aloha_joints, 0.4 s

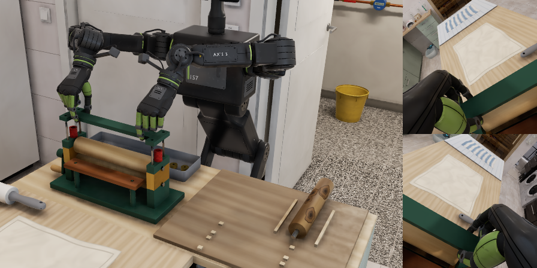R joints 103 36 -87 83 74 -73 54, 616 -152 1091, 1 12 -99, 100 -3 0, 18, tips 16 24 124, 16 69 126, 6 45 63, -10 43 56, -22 42 51. L joints 114 24 -106 78 86 -62 58, 622 77 1090, 0 -12 -99, -100 2 -1, 18, tips 17 -23 124, 16 -68 125, 6 -45 63, -10 -43 56, -22 -42 51. Torso joints 400. Base. Camera 1625 722 1648, -82 -39 -42, -45 90 3
[1.998, 0.422, -1.845, 1.361, 1.494, -1.082, 1.019, 0.19, 0.017, -0.023, 0.124, 0.016, -0.068, 0.125, 0.006, -0.045, 0.063, -0.010, -0.043, 0.056, -0.022, -0.042, 0.051, 1.801, 0.625, -1.514, 1.452, 1.300, -1.277, 0.934, 0.18, 0.016, 0.024, 0.124, 0.016, 0.069, 0.126, 0.006, 0.045, 0.063, -0.010, 0.043, 0.056, -0.022, 0.042, 0.051, 0.400, 0.000, 0.000, 0.000]

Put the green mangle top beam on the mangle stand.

[1.991, 0.426, -1.852, 1.375, 1.477, -1.079, 1.042, 0.03, 0.024, -0.054, 0.113, 0.020, -0.041, 0.115, 0.006, -0.045, 0.063, -0.011, -0.043, 0.055, -0.021, -0.042, 0.051, 1.786, 0.631, -1.520, 1.466, 1.279, -1.269, 0.956, 0.03, 0.023, 0.055, 0.113, 0.019, 0.038, 0.114, 0.006, 0.045, 0.063, -0.010, 0.044, 0.055, -0.022, 0.042, 0.051, 0.400, 0.000, 0.000, 0.000]
